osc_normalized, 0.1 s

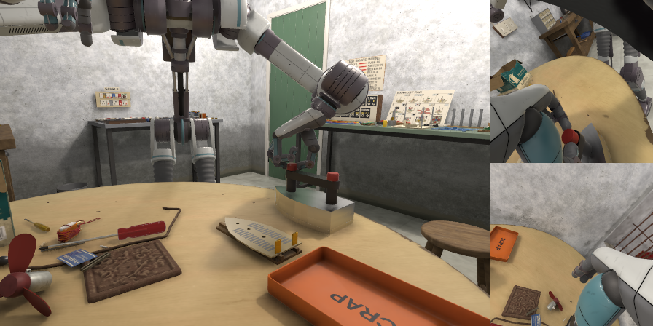R 613 -212 422, 0 0 -100, 100 0 0, 119, tips 21 -14 152, 30 130 154, 6 130 155. L 548 255 114, 0 0 -100, 44 90 0, 11, tips 24 -35 133, 26 -78 135, 9 -54 89. Base. Camera 1236 -54 291, -95 25 -21, 25 97 0

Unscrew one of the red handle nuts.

[0.000, 0.000, 0.000, 0.000, 0.000, 0.000, -1.00, 0.000, 0.000, 0.000, 0.000, 0.000, 0.000, 0.000, 0.000, 0.000, 0.002, 0.005, -0.005, 0.000, -0.001, 0.333, 1.00, 0.000, 0.000, 0.000, 0.000, 0.000, 0.000, 0.000, 0.000, 0.000, 0.000, 0.000, 0.000]
